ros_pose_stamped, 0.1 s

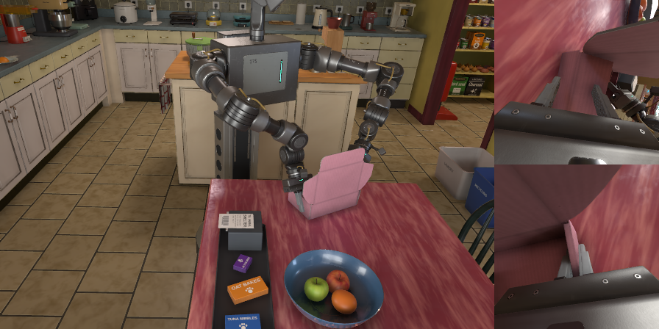R 580 -85 26, 53 -2 -85, -4 -100 0, 9. L 560 153 86, 35 -62 -71, -3 -76 65, 61. Base. Camera 1457 -844 832, -76 44 -48, 49 87 3
right_pose: {position: {x: 0.5800, y: -0.0850, z: 0.0257}, orientation: {x: 0.960, y: -0.017, z: 0.278, w: 0.006}}
right_gripper: {position: 0.0089}
left_pose: {position: {x: 0.5605, y: 0.1530, z: 0.0863}, orientation: {x: 0.923, y: 0.047, z: 0.171, w: 0.342}}
left_gripper: {position: 0.0606}
base: {forward: 0.0000, left: 0.0000, turn_left: 0.000}

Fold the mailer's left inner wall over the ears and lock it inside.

right_pose: {position: {x: 0.5818, y: -0.0824, z: 0.0195}, orientation: {x: 0.956, y: -0.020, z: 0.292, w: 0.002}}
right_gripper: {position: 0.0000}
left_pose: {position: {x: 0.5672, y: 0.1364, z: 0.0772}, orientation: {x: 0.920, y: 0.056, z: 0.189, w: 0.338}}
left_gripper: {position: 0.0604}
